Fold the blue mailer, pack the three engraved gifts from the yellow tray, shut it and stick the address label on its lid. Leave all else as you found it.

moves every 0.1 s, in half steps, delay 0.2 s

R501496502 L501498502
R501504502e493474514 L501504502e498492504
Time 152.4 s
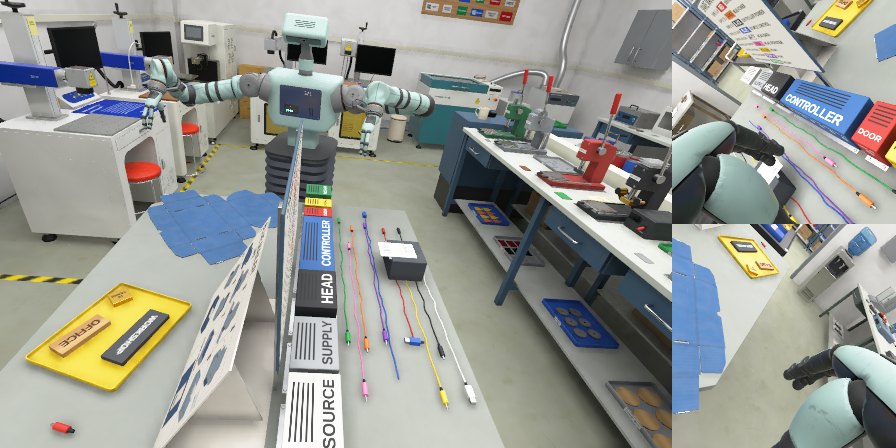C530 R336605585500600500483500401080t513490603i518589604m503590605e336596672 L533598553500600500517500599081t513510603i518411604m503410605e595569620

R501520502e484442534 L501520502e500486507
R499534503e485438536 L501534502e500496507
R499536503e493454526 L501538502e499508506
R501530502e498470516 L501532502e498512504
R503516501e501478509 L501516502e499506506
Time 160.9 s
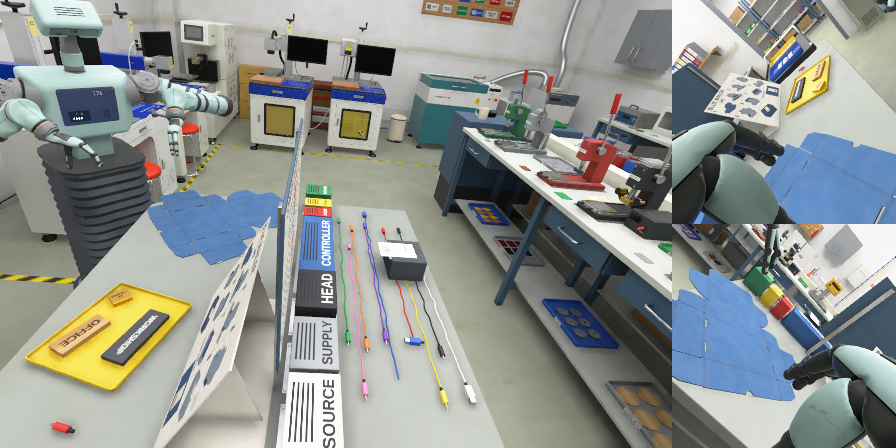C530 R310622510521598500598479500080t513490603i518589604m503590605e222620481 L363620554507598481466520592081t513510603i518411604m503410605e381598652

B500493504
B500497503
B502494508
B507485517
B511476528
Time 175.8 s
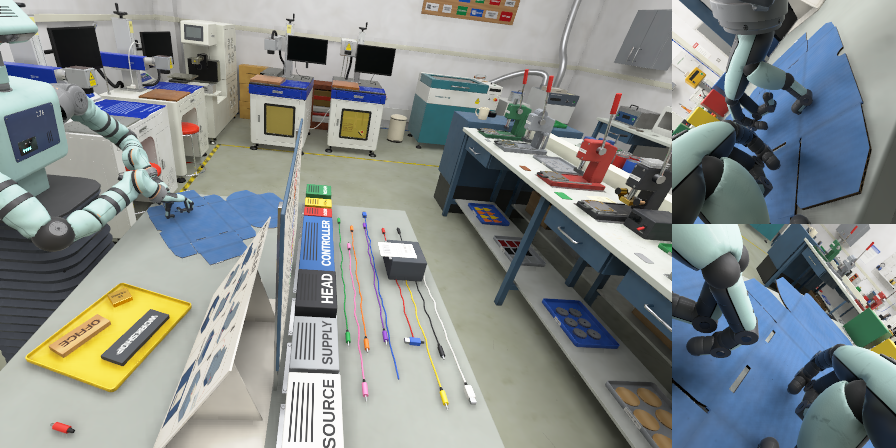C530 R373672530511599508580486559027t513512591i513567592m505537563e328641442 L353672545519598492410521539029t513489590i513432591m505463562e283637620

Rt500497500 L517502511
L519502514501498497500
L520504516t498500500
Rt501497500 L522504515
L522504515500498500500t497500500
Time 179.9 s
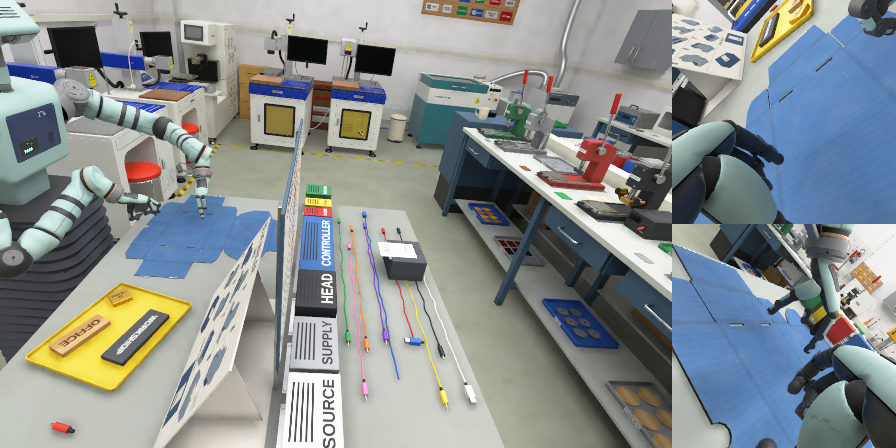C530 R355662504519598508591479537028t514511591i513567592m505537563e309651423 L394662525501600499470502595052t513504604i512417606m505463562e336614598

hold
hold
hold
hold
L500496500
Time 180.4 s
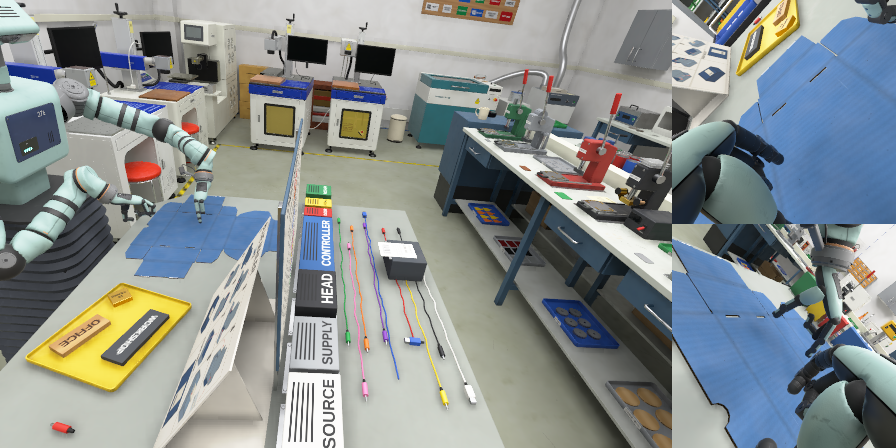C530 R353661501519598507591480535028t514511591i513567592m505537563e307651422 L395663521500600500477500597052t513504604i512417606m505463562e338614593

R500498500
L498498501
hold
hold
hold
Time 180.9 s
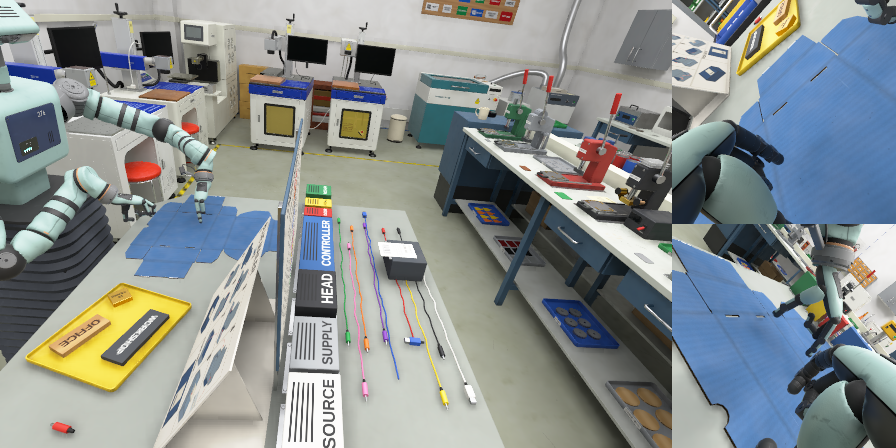C530 R353661501519598507591480535028t514511591i513567592m505537563e307651422 L395663521500600500477500597052t513504604i512417606m505463562e338614593

R498512501 L498524501500502500500
R498526501501502497500 L498550501
R498530501 L498544501
R498528501 L497526499499500498500
R500516500 L497522502t500499500
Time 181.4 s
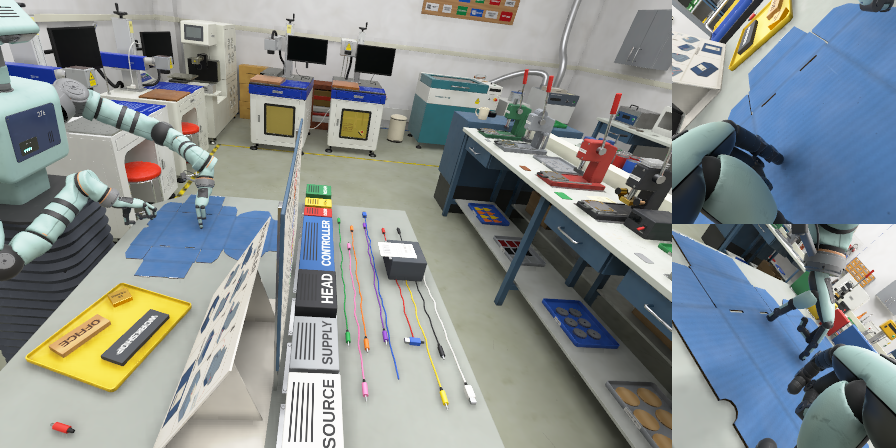C530 R353665501520598507591479534028t514511591i513567592m505537563e306651421 L395670521500600500478500598052t513505604i512417605m505463562e338617591

Li501500500
L499522503t502498501
R503500501 Lt502497501i502500500
R503500501
R506506501
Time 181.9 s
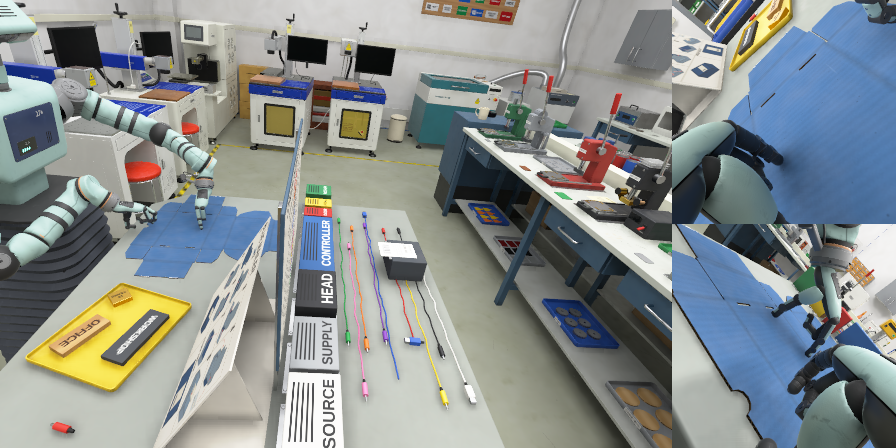C530 R353669501520598507591478534028t514511591i513567592m505537563e305651420 L395670521501600499478501598053t512506604i512418605m505463562e337618590

R510512501 Lt501496501
R510516501499498503500 Li502500500
R510516501
R517508501e514492496 Lt501495501
R522504500t499500500 Li502500500
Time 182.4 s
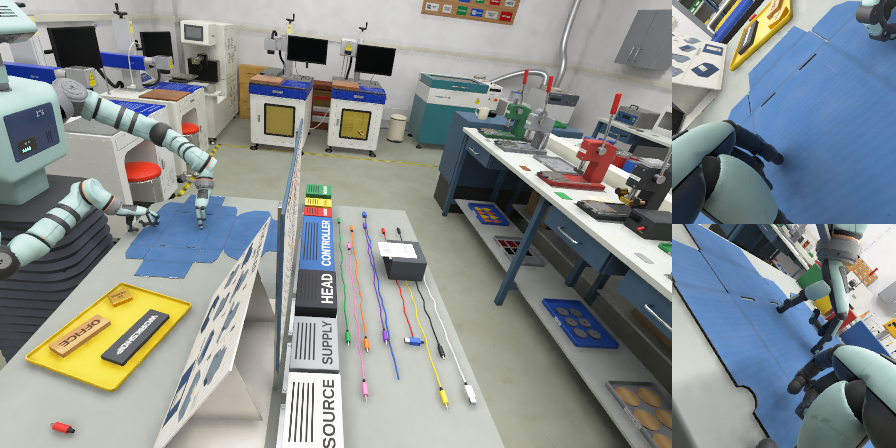C530 R355672502519598507591480535028t514511591i513567592m505537563e306650420 L395670521501600500478501598053t513506604i512417605m505463562e337618590

R517502501503500493500
R512500500505500489500
R512494500504500488500 Lt502494501
R507490500503500491500t498503499 Lt502494500
R497492499501500497500 Li503501501
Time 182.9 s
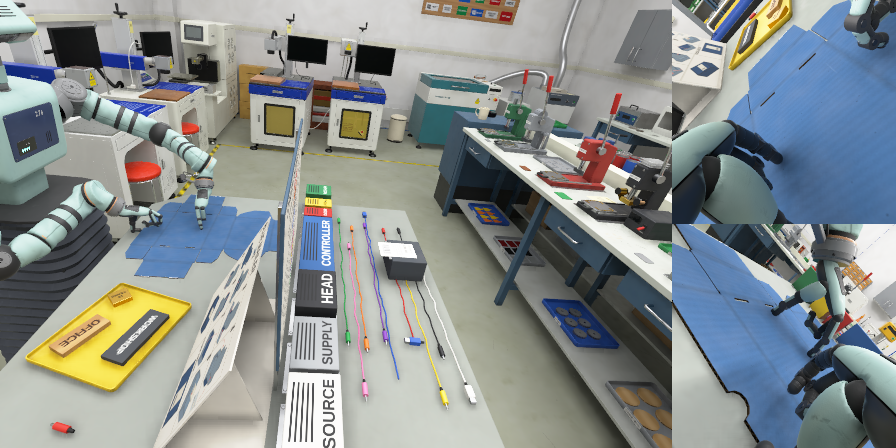C530 R357671502523597509590475535031t515509591i513567592m505537563e308649419 L395670521501600500478500597053t512505604i512417605m505463562e337618590

R487498499498500504500t497505498
R490508499497500509500
R497516499498500511500t500501500 Lt501494501
R506510501497500507500t501499501 Lt501494501i502502501
R513506501
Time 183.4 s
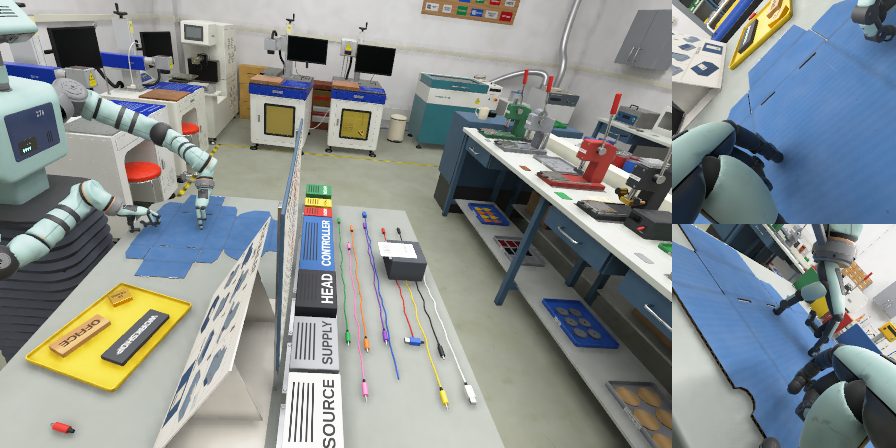C530 R356672502520598508591478535026t512513590i513567592m505537563e306650419 L395670521501600500478500597052t513505604i513416605m505463562e337618590

R517506501t502498501 Li502503501
R519504500501500497500t501498501 Lt501493502i502503501
R513500498506500487500t500499500e502494484
R511496498511500476500e491496475 Lt502493502
R508492497514500470500e484498475
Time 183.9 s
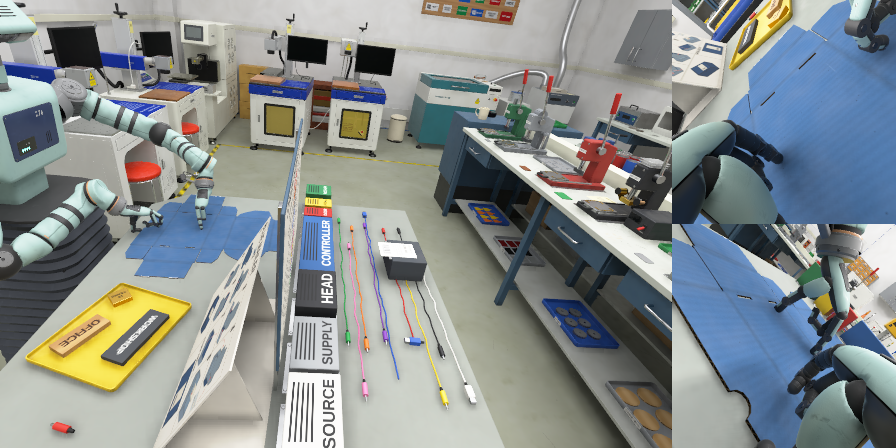C530 R358672502520598508591478535030t514509591i513567592m505537563e308650420 L395670521501600500478500597052t512505604i512417605m505463562e337618590

R506490498512500468500t498503499e480498477 Li503503501
R506488498512500468500t497504499e481500482 Lt502492501
R507484500512498468500t497505499e485498481 Lt503492501
R511476502511490473500t497505498e504484473
R515470505511478481500t498506498
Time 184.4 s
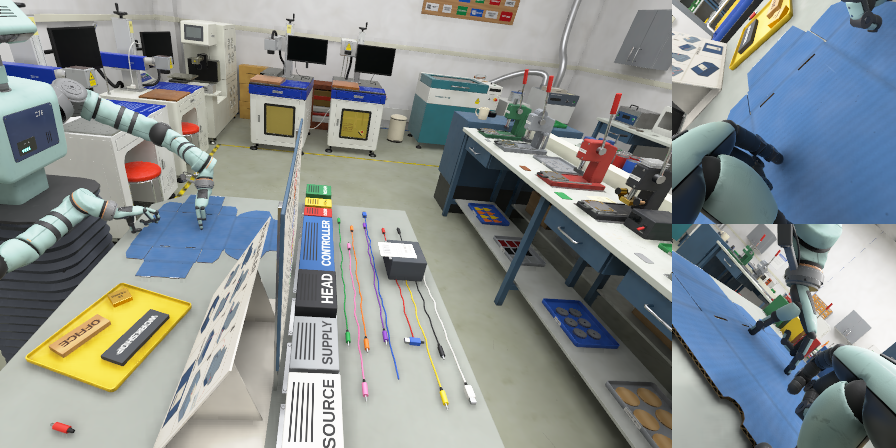C530 R358668501548586518580448531031t514508591i513567592m505537563e302649413 L395670521501600500477500597052t512505604i512417605m505463562e338618590

R522468507507470488500t498506498
R525470510501468497500t498506498 Lt504491502
R531472511494472506500 Li503505502
R538476511492476513500 Lt506491502
R548480511487482516500t499504499e580424498 Lt508491502i504506502
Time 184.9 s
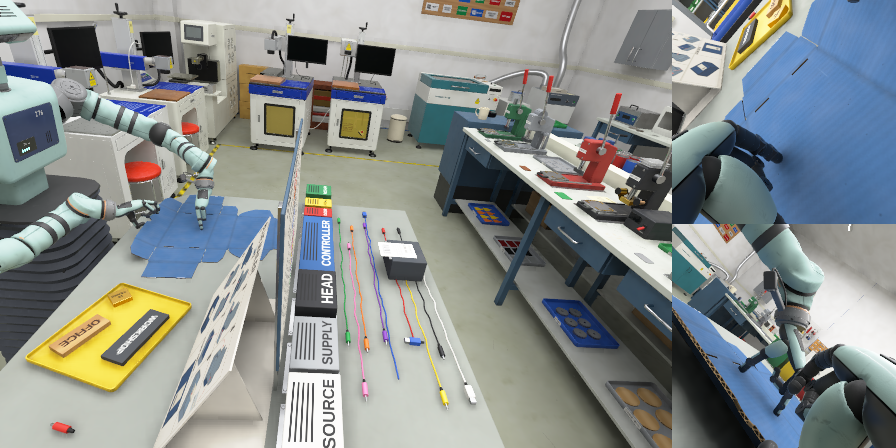C530 R361661503548581533568442545028t512511590i513567592m505537563e310640405 L395670521501600500478500597053t510505604i512416605m505463562e337618590

R557486510483488518500e579422508 Lt505493502i502504501
R558492505483492521500e569428514 Lt504490502i501508502m500500498
R557496496483496521500t499500500e559432516 Lt503485502i500514502m500500497
R556504487482500519500t498500500e549434516 Lt503483502i500515502
R554510481482500519500t497499500e540438514 Lt503482502i501517502m500500497
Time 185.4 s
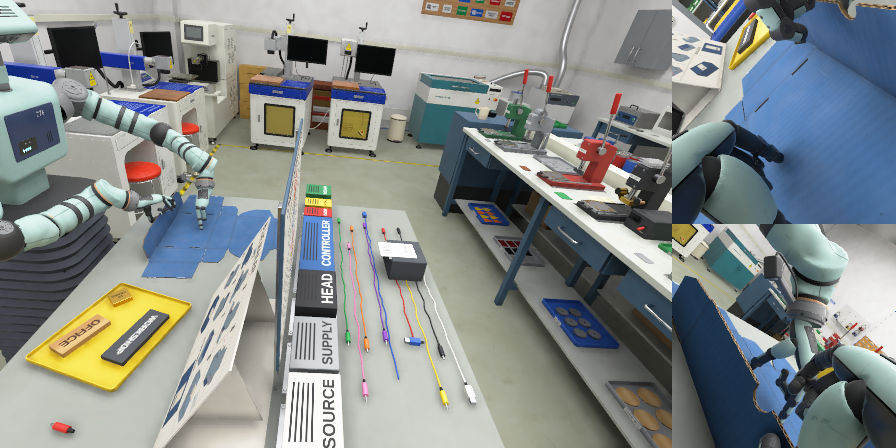C530 R373658504529592526570461560025t514514590i513567592m505537563e329622405 L395670521501600500478500598053t510505604i513416606m505463561e338618590

R551516476483500518500 Lm500500497
R546522475485500517500t496499500 Lt503483502i501515502
R530526483491500511500 Lt503484502i501514502m500500497
R513524494496500505500t497499500 Lt503485502i501513502
R505518497t497499500 Lt503486502i501512502m500500498
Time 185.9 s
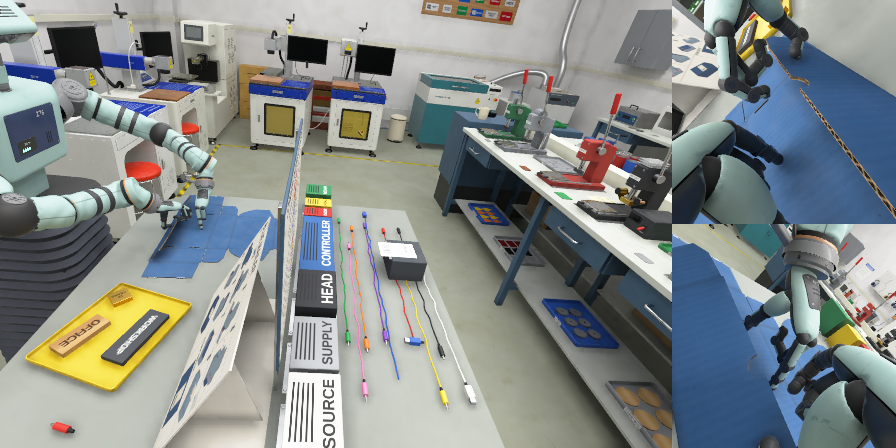C530 R384663498513598512575482564027t513512590i513567592m505537563e339607409 L395670521501600500478500598052t509505604i512417605m505463557e337618590

Lt504487502m500500498
Rt498498501 Li501511502m500500498
Rt498497501 Li502511502m500499498
Lt505488502i502510502
Rt498497501 Lt504488502
hold
Rt497497500
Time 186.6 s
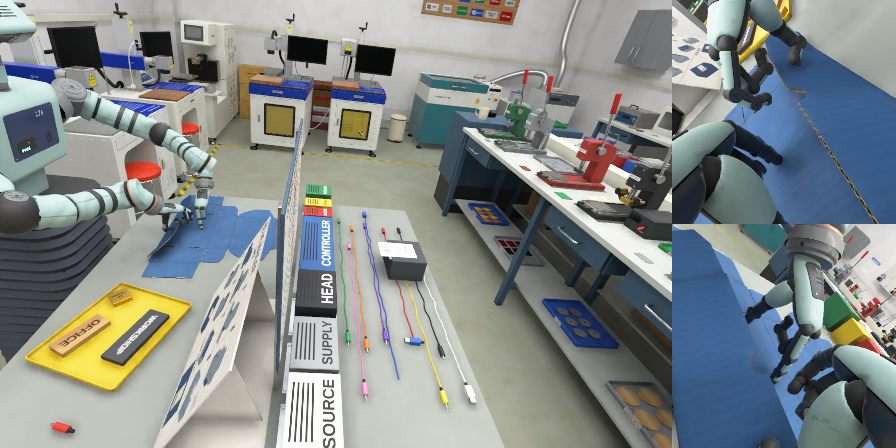C530 R385664498512599511575484564028t513511591i513567592m505537563e340607410 L395670521501600500478500598052t508504604i511417605m505462553e337618590

hold
hold
hold
Rt497499500
hold
hold
Rt497500500
hold
hold
Rt497500500
hold
hold
Rt497501500
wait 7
Rt496500500
hold
hold
hold
Rt496501500
hold
hold
hold
hold
hold
hold
R507510500
hold
hold
hold
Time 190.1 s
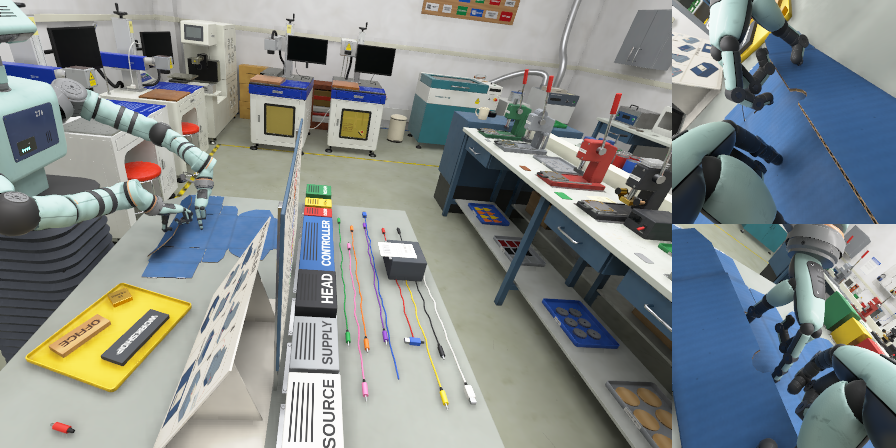C530 R384664498512599511575484564028t513511590i513567592m505537563e340607410 L395670521501600500478500598052t508504604i511417605m505462553e337618590

hold
Rt496501499
hold
hold
hold
hold
hold
Rt496500500
hold
hold
hold
hold
hold
hold
hold
hold
hold
Rt497501500
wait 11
R504506499
R492488498504498492500
R474468498512498485500
R456466495520500480500
